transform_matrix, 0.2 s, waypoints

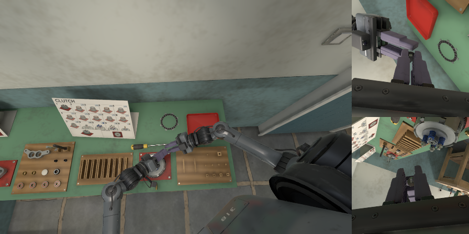R 341 -101 974, 39 77 -50, -87 13 -48, 18. L 339 -68 987, 6 -90 -42, 49 39 -78, 10. Base. Head -39 69. Camera 203 -36 1803, 28 -23 -93, -64 -77 0
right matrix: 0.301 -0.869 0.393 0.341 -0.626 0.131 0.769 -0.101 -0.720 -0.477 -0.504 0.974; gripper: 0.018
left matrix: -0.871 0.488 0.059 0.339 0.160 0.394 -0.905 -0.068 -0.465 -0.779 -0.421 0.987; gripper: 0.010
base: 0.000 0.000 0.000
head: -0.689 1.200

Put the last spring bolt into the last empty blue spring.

right matrix: 0.301 -0.869 0.393 0.339 -0.626 0.131 0.769 -0.105 -0.720 -0.477 -0.504 0.976
left matrix: -0.871 0.488 0.060 0.338 0.159 0.395 -0.905 -0.063 -0.465 -0.778 -0.421 0.989; gripper: 0.000
